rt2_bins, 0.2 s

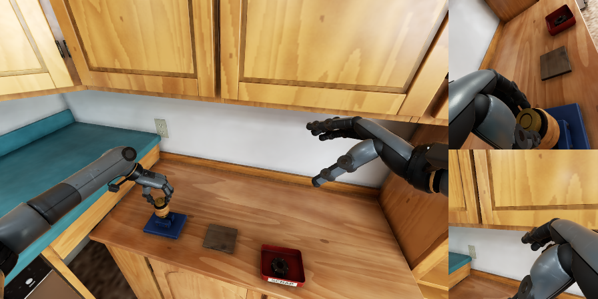R 478 -45 514, 19 75 -64, 92 9 38, 96, tips 17 -13 122, 29 106 123, 6 107 125, -18 107 121. L 542 421 153, 1 0 -100, -50 86 -1, 32, tips 20 -22 124, 26 -71 125, 6 -71 126, -14 -43 56. Base. Camera 134 28 723, 79 26 -55, 31 -95 0

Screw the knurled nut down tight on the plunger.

0 128 128 128 128 128 128 0 128 128 128 128 128 128 128 128 128 128 128 128 128 128 132 128 128 128 164 128 130 128 128 126 128 128 126 128 128 128 128 128 128 128
